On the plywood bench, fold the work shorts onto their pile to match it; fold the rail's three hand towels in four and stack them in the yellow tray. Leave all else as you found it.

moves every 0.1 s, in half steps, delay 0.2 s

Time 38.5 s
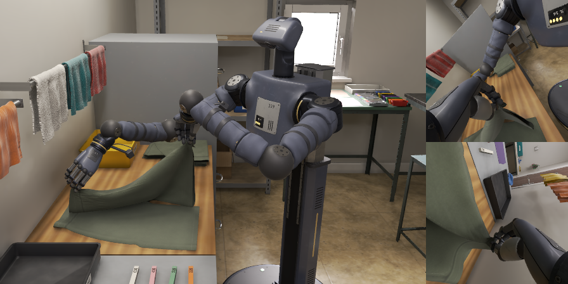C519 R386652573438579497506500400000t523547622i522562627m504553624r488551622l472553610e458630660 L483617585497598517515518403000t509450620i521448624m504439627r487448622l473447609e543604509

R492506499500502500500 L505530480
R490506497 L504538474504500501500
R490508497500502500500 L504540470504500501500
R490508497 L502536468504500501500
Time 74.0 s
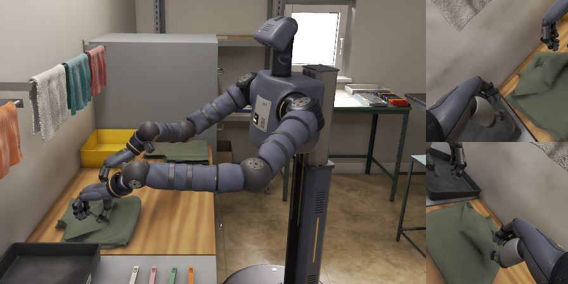C519 R417655575486599495408485463015t515533624i520563625m504563625r488564621l472566610e472631660 L415649516473596509591529470027t515474624i521433625m504433625r487432622l472430609e528613508

R513520463500500498500t500504499i500498500m500499500 L508498489499504496500
R511522463503498496500t500498501i501499500m500499500e504490468 L508498489499504496500
R511522463503498496500t501505499i500498499m500499499r500499500e500480472 L508500489499504496500e498490498
R511522465t500498501i500500501m500499500e498478473 L508500489499504496500
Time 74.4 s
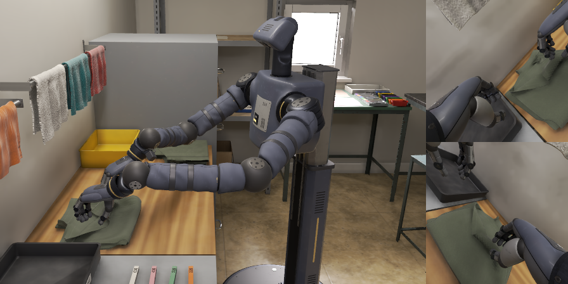C519 R420660567489599495408488462013t515534623i521561625m504562625r488563621l472564610e474631653 L417649513476597509591526467027t515474624i521433625m504433625r487432622l472430609e528612507

R511526465501500496500t500506499i500497500m500498500e498476473 L510500489498504498500
R511530463t501512496i500493498m500496499e501478468 L510500489498504498500
R509534463501500496500t500497501i500501500m500500501e505480464 L510500489499504496500
R511536463m500502501e507480465 L509498491
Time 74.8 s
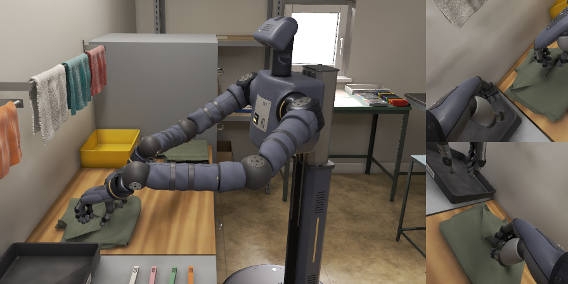C519 R422665559491600496408491462004t516539623i521558624m504560625r488562621l472564610e474626647 L419649511478597508590523464027t515474624i521433625m504433625r487432622l472430609e529611507

R506532473502500498500e506480469 L507498493498504498500
R503526482502500498500m500501500e505482477 L505498495498504498500
R485518494500500498500e500480486 L502498500500502498500
R467510503e495474491
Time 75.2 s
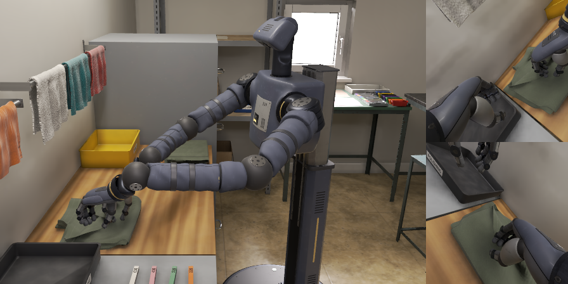C519 R424672553493600498408493462014t515532625i521561625m504561626r488562621l472564610e475622640 L421649509481598508590521461027t515474624i521433625m504433625r487432622l472430609e528610507

R456502510497500504500e490476499
R456500512497498508500e489482505
R457500516495498509500e488492510
R459498516495498509500 L500500500
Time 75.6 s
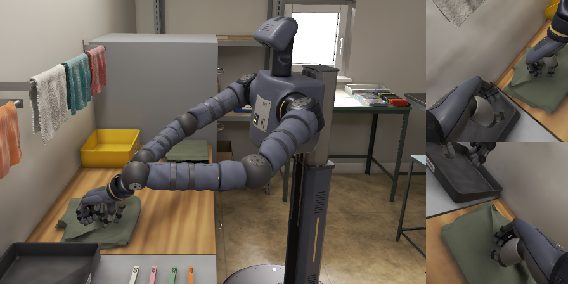C519 R416674554491600497408491462014t515532625i521561625m504561625r488562621l472564610e474617639 L421649509481598508590521461027t515474624i521433625m504433625r487432622l472430609e528610507

R459500518494498511500
R461500519496498512500
R476500511497498508500
hold
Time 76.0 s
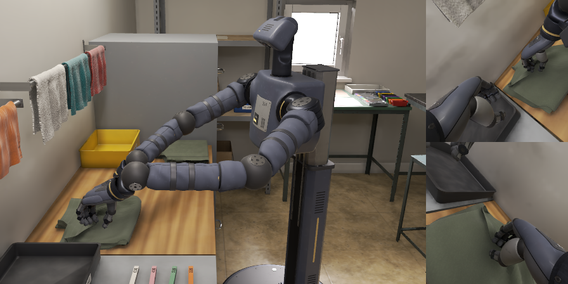C519 R407674558484598493410482461014t515532625i521561625m504561625r488562621l472564610e472617642 L421649509481598508590521461027t515474624i521433625m504433625r487432622l472430609e528610507

hold
hold
R500500502
R491500507500500502500
R476498513497498506500
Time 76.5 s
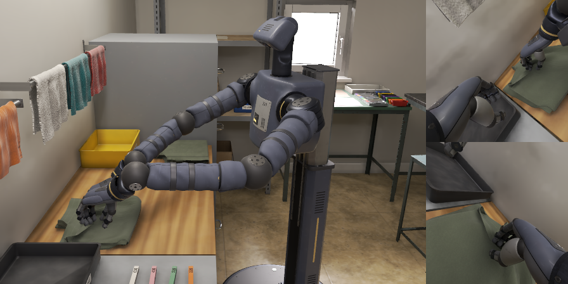C519 R406673558483598492410481460014t515532625i521561625m504561625r488562621l472564610e472617643 L421649509481598508590521461027t515474624i521433625m504433625r487432622l472430609e528610507

R463498519495498509500
R457500520494496511500
R453500522494496511500
R451500521494496511500
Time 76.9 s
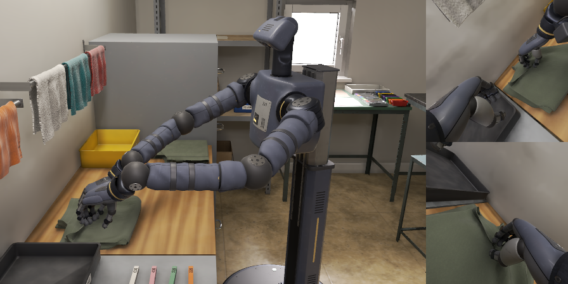C519 R399673561477597489412475459014t515532625i521561625m504561625r488562621l472564610e471618645 L421649509481598508590521461027t515474624i521433625m504433625r487432622l472430609e528610507

R451500521494496511500
R453500522494496511500
R456498522494496511500
R464498523494496511500
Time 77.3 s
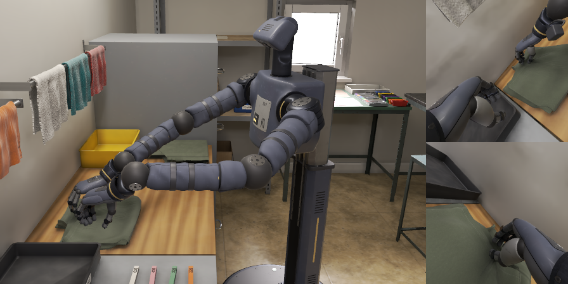C519 R388673565470594485416466458014t515532625i521561625m504561625r488562621l472564610e471618645 L421649509481598508590521461027t515474624i521433625m504433625r487432622l472430609e528610507

R474498525497496510500
R486496524497498508500
R499484524497498506500
R506470527e473492563
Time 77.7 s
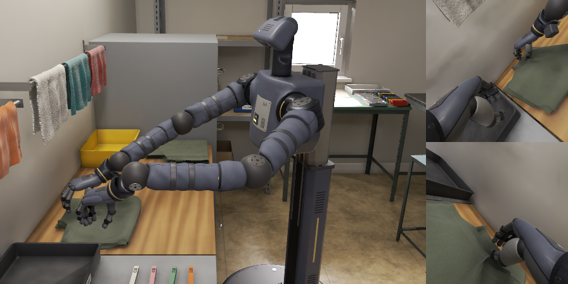C519 R382672570464591481420459457014t515532625i521561625m504561625r488562621l472564610e470619649 L421649509481598508590521461027t515474624i521433625m504433625r487432622l472430609e528610507

R510460528
R514460526500500498500
R517464525501502496500
R517470523503502492500 L502500500498498498500
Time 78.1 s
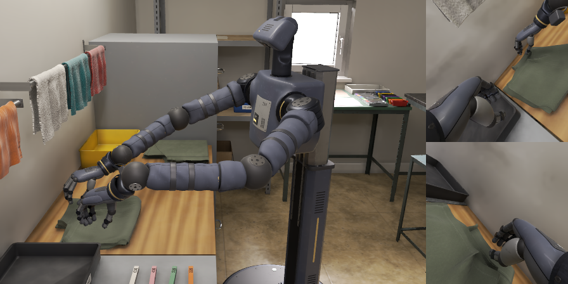C519 R384665576463591480420458457014t515532625i521561625m504561625r488562621l472564610e465617662 L421649509481598508590521461027t515474624i521433625m504433625r487432622l472430609e528610507

R519474523503504490500 L502500502498496498500
R523476521503504490500 L503500506498496498500
R525476522503504492500 L505502509499498496500
R529476522505504493500 L505502509499498496500
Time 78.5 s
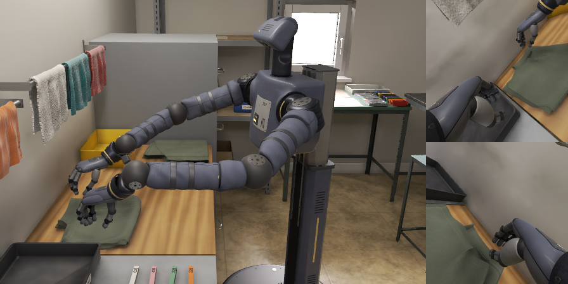C519 R388660581468593483417463458014t515532625i521561625m504561625r488562621l472564610e463614670 L421649510482598507591519463027t515474624i521433625m504433625r487432622l472430609e529609506

R533478521505504491500 L505502511
R535482521505504491500 L508504513500496498500
R537484521503504490500e494484527 L508506513498496498500
R542484520503504492500 L508504513498498498500
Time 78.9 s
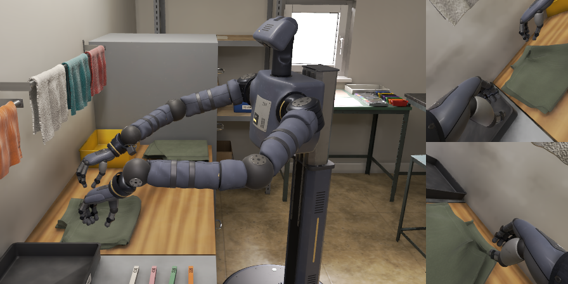C519 R395655586473595487414470460014t515532625i521561625m504561625r488562621l472564610e462612677 L423650512485599506592517465027t515474624i521433625m504433625r487432622l472430609e530609506

R544484518505504493500 L510504516498498498500
R548488519505504491500 L512504516
R544492516503504490500 L510504516500498498500
R537496511 L508504513500498498500
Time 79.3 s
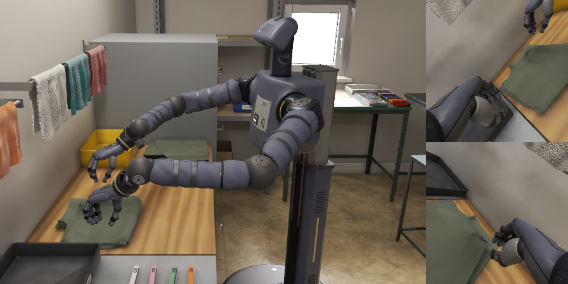C519 R403652589477597490411475461014t515532625i521561625m504561625r488562621l472564610e461610681 L424651515486599505593515466027t515474624i521433625m504433625r487432622l472430609e531610505

R523498507503502496500 L505502509500498498500
hold
hold
hold
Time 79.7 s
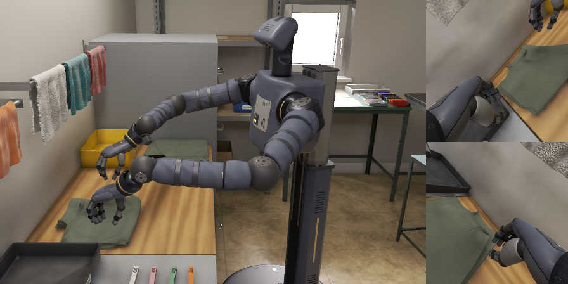C519 R410651592481598492409479463014t515532625i521561625m504561625r488562621l472564610e461610684 L426651517487599505594514467027t515474624i521433625m504433625r487432622l472430609e533610504

hold
R510500497t500499500i500501500m500502500r500501500l500501500 L505502509i500499500m500499500r500499500l500499500
R521502495500502498500t500496500i500504500m500504500r500504500l500503500 L509504519500498500500t500502500i500497500m500497500r500497500l500497500
R532506490500504498500m500504500l500504500 L514510528500496502500
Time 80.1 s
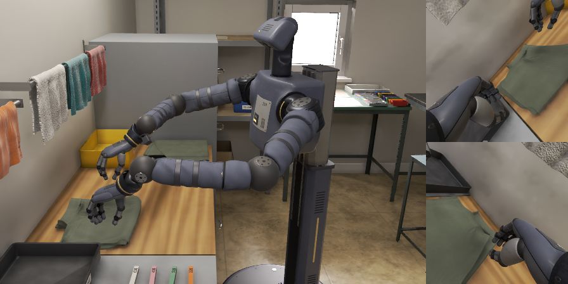C519 R411651592481598492409479463015t515532625i521562625m504562625r488562621l472564610e461610684 L426651517487599505594514467027t515474624i521433625m504433625r487432622l472430609e533610504

R538510489500504498500i500503500r500503500 L518514533500494502500t500504500i500497500m500497500r500497500l500496500
R540516487500504498500t500496500i500504500m500504500r500504500l500504500e501508490 L519522535500494502500m500498500r500498500
R538522489500504498500e502508488 L515524534502494502500t500504500i500497500m500497500r500497500l500497500e517504492
R538526489500506498500t500495500i500505500m500505500r500505500l500505500 L513530534502494502500
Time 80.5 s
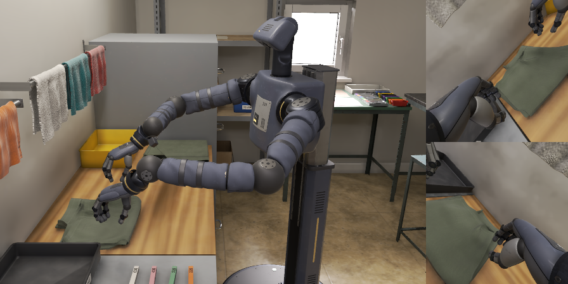C519 R418654589482598493408481465023t515528625i521566625m504566625r488566621l472569610e461612682 L429654524486599504595515471034t515477624i521429625m504429625r487428622l472426609e537611502

R538530489t500497500i500503500m500503500r500503500l500503500 L512530530500494502500t500503500i500496500m500496500r500496500l500497500
R536532489502504498500t500494500i500505500m500505500r500506500l500505500 L512534530500494502500
R534534491502506498500t500497500i500503500m500503500r500503500l500503500 L510534530502494502500t500503500i500497500m500497500r500497500l500497500
R532542490t500495500i500505500m500505500r500505500l500505500 L508540529502494500500
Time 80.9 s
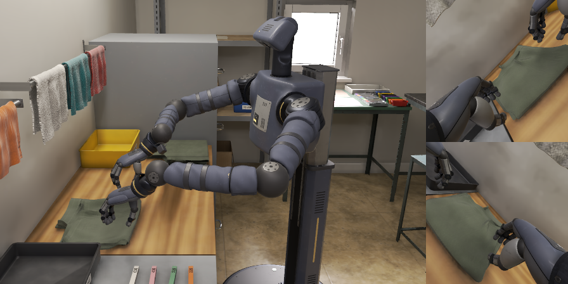C519 R426660587483598494407482468033t515523625i521571625m504571625r488572621l472574610e462615679 L432661531484599503595517475041t515481624i521425625m504425625r487424622l472423609e539613501

R530550490500502500500i500503500m500503500r500502500l500503500 L507544525500494500500t500502500i500498500m500498500r500498500l500498500
R523546493500502500500t500496500i500504500m500504500r500503500l500504500 L503540521500494500500m500499500
R517536494500502500500i500502500m500502500r500502500e507516491 L502530514
R508520497e503504494 L501516506
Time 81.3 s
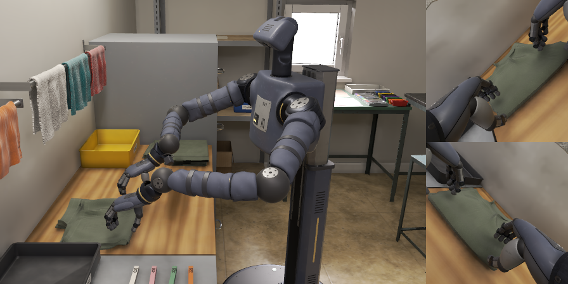C519 R432669585483598495406483471043t515518625i521576625m504576625r488576621l472579610e465621676 L433670536484599504596517480045t515483624i521423625m504423625r487422622l472421609e540618503

hold
hold
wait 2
R498508500 L500508500
R498518502 L500518500
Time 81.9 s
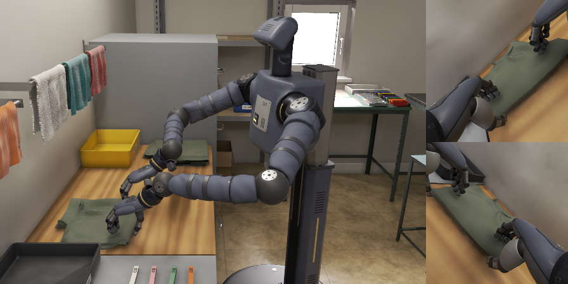C519 R433672585483598495406483471046t515517625i521577625m504577625r488578621l472580610e465622676 L433672537483599504597517480045t515483624i521423625m504423625r487422622l472420609e540619503

R498524502500502498500 L500524502500498502500
R496522501 L500520502
R498512500 L500512500
hold
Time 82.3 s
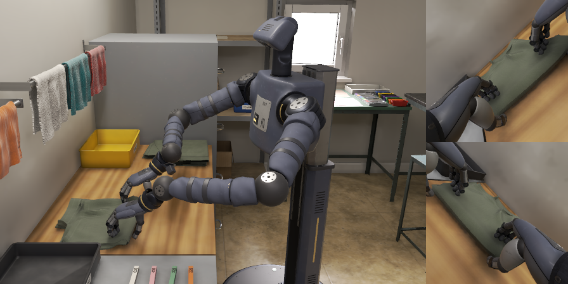C519 R433676585484599495405484472046t515517625i521577625m504577625r488578621l472580610e466624675 L433676537482598503597518481045t515483624i521423625m504423625r487422622l472420609e540621504

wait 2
L500500500
R500502500 L500502500
L500504500
R500502500
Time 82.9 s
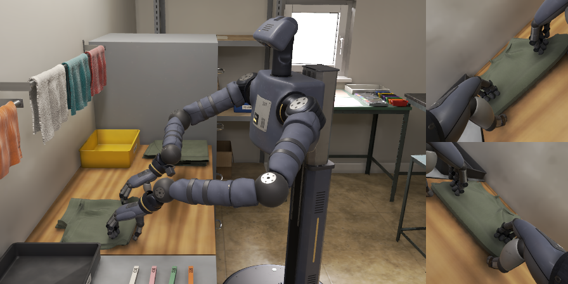C519 R433677585484599495405483472045t515517625i521577625m504577625r488578621l472580610e466624675 L433677537482598503597518481045t515483624i521423625m504423625r487422622l472420609e540621504

R498502500 L500504500
R498504500 Lt501501500
hold
L498506500
R500504500t500501500r500497500l500498500 Lt501500500r500503500l500503500
Rt501506499i500497500m500499500r500494500l500494500 Lt501493500i499503500m500502500r500506500l500506500
R498506500t501512498i500494499m500497499 Lt501484498i499508499m500504499
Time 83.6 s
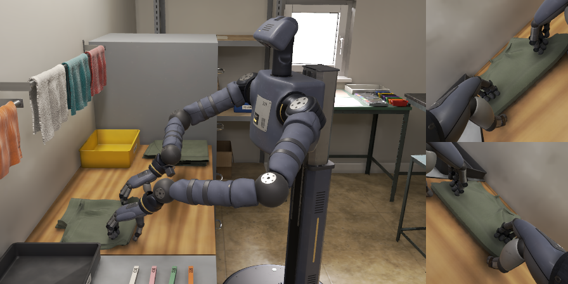C519 R433677585484599495405483472045t515517625i521577625m504577625r488578621l472580610e466624675 L433677537482598503597518481046t515484624i521423625m504423625r487422622l472421609e540622505

Rt501517497i500491499m500495499 Lt502475495i499513498m500507499
Rt500498500i500498500m500497500r500501500l501501500 L500506500t501482496i500511498m500507499r500504500l500503500
Rt500503500i500496500r500497500l501497500 Lt499511502i501498501m500501501r500499500l500498500
R502504500t501510498i500492499m500496500r500496500l500495500 L500506500t498520504i501493502
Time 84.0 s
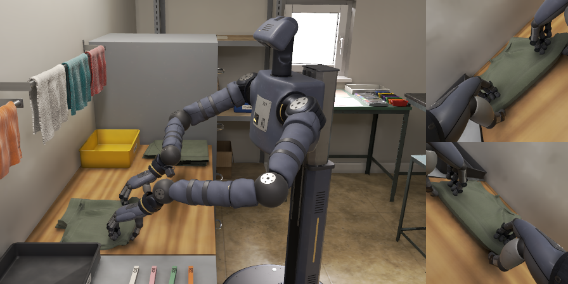C519 R432678585484599495405483472028t516530623i521572625m504574624r488572621l472574610e466625675 L433677537482598503597518481022t516466622i520431624m504427625r487428622l472426609e540622505

R500504500500500500500t501511498i500493499 Lt498521503i501493502m500498501
R500504500t500504500i500496500r500496500l500497499 Lt499511501i500495501
R500506500t499498501m500498500r500496500l500497499 L502510500t499509501i500496500m500498500
Rt499497501i500499500l500497500 Lt499508501
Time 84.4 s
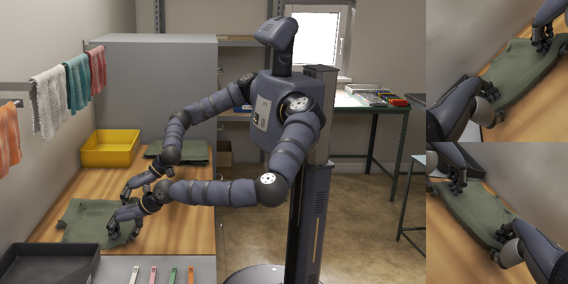C519 R432677585483598495406483472019t516535622i521567625m504571625r488569621l472570610e467625675 L433677537482598503596519481035t515477624i521427626m504428625r487427622l472424609e539622505

Rt499497501r500497500l500497500 Lt499508501i500498500
Rr500497500 Lt500504501i500500499r500502500l500503500
Rt500497501i500499500r500499500l500501500 Lt501494499i500505499m500502499r500505500l500506500
Rt500494501i500502501m500501501r500504500l500505500 Lt501483496i500511498m500505499
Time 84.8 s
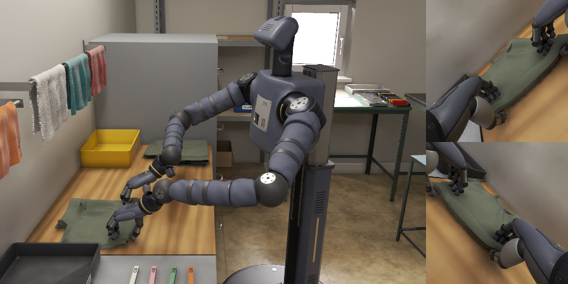C519 R432678585483598495406482472022t516532623i521568625m504570625r488566622l472567609e467625675 L433677537482598503596518481039t515479624i521424626m504426625r487427622l472424609e539622505

Rt500493501i500503501r500506500l500507500 Lt503472492i499516497m500508498
Rt500493500i500503500r500506500l500506500 Lt503474491i499515496m500508498r500502500
Rt499493500i500503500m500501500r500503500 Lt499515503i500496501m500499501r500497500l500496500
Rt499493500i500504500 Lt497527506i500492502m500496502
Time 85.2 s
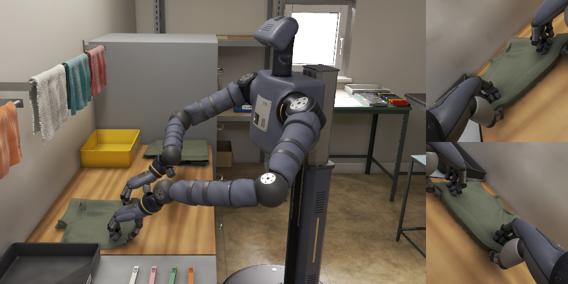C519 R432677585483598495406482472027t516527624i521569626m504570625r488570622l472572609e467625675 L433678537482598503596518481012t517459620i521435624m504431624r487432622l472430609e539622505

Rt499494501 L500508498t497529506i501491502m500495502
Rt500496501i500501500r500497500l500497500 Lt499512502i501496502m500499502r500501500l501501500
R498506500t501509499i500494499m500498500r500494500l500494500
Rt502522494i500487497m500494498 Ll500502500
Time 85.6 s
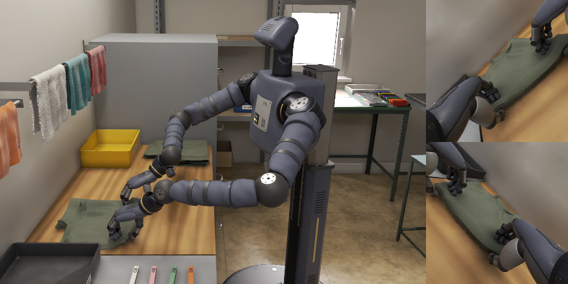C519 R433677585483598495406483472033t515523624i521571625m504571625r487572622l472574609e467625675 L433677537481598503596519481033t515476624i521428625m504429625r487429622l472426609e539622505

Rt503533488i500482495m500491497 Lt499507501i500501500m500501500l500501500
Rt503528488i499483495m500491497r500497500l500497500 Lt499501501i500504499m500503499r500502500l500503500
Rt501515494m500493499r500496500l500496500 Lt500494499i499507498m500504498r500507500l500507500
R500506500t500507498i499489498m500496500 L502510498t501482496i499513497m500507498l500507500
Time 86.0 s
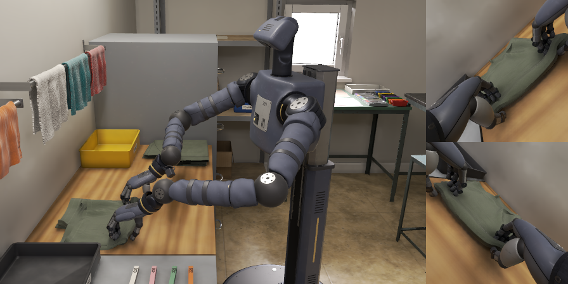C519 R432678585483598495406483472006t517543619i521563624m504565623r487566622l472568609e467625675 L433677537482598503596518481032t515477624i521429626m504430626r487431622l472428609e539622505

R500508500t500502500i500492498r500496499l501497500 Lt503472490i499516495m500509497r500505500
Rt499499501i500494499m501498500r500495499l501497500 Lt502478492i500513496m500507498r500503500l500503500
Rt499497502i500496500m500499501l500497500 Lt500494499i500507499m500504500r500504500l500503500
Rt499497501i500497500m500499501r500497500 L502508498498500498500t500499500i500506499l500503500
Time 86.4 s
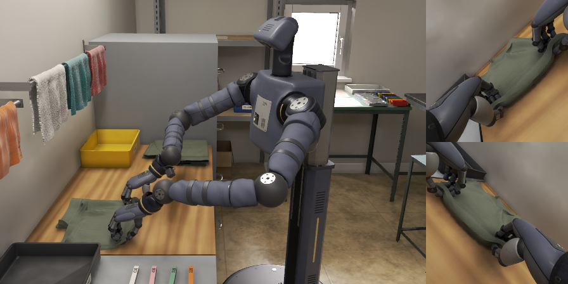C519 R432677585483598495406482472005t517542620i520562624m504563624r487563622l472564609e467625675 L433678537482598503596518481010t516462621i521438624m504436624r487437622l472435609e539622505

Rt499497501i500499500m500500501r500499500l500501500 Lt500498500i500507499m500504500r500504500l500503500
Rt498494502i501502501m500502501r500502500l500503500 L502510500m500504499l500503500
Rt498493502i501501501m500500501r500504500l500504500 Lt500496499m500504499r500503499
Rt499497502i500499501m500498501r500501500l500501500 L502512498t500492498i500509498m500505499l500502500
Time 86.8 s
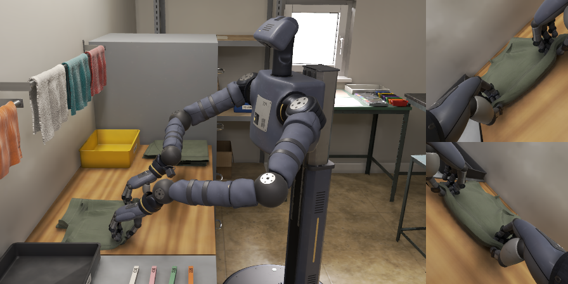C519 R432677585483598495406482472011t516536623i520562625m504562624r487560622l472562609e467625675 L433677537482598503596518481007t517461621i521440625m504438625r487441622l472439609e539622505

Rt501511497i500495498m500498499r500496500l500496500 Lt501482492i499514495m500508497
Rt502525491i500488496m500494498r500494500l500494500 Lt502480491i499515494m500508497r501502500l500501500
Rt502525490i500487495m500493497r500495500 Lt501483493i499514495r501503500l500502500
Rt502521491i499487496 Lt502481492i500515494m501509497
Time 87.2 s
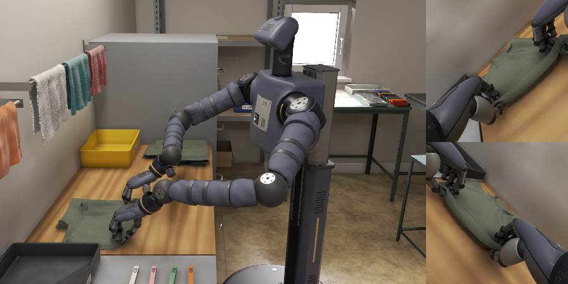C519 R432677585483598495406482472010t516536624i521560625m504562624r487560622l472562609e467625675 L433677537482598503596519481005t517460621i521441625m504439625r487443622l472442609e539622505

Rt503528485i499482493m501492497 Lt503474487i499519492m501511496
Rt504530484m501491497 L502510498t503472485i499521491m501512495r500503500l500501500
Rt504531482i499480491r501497499l500499500 Lt503471484i499522491
Rt504532482i498479491m500490496 Lt504471484i501523491m500512495l500501500
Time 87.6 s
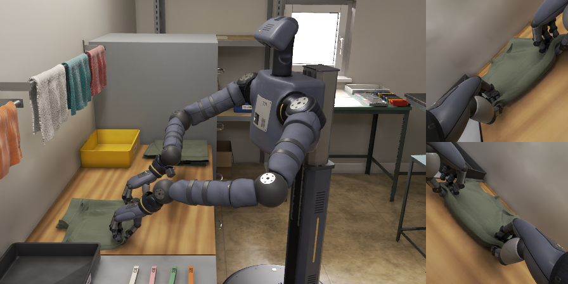C519 R432677585483598495406482472004t516541622i522560625m504560624r487559623l472559609e467625675 L433677537482598503596519481004t516459621i519440625m504440625r488444622l472443609e539622505

Rr500496499l500498500 Lm500513495
Lt505470484i502524490r500503499l500502500
Rt502533481m500489496r500496499 Lt503469483m501513495r500504499
Li498525489l500502500
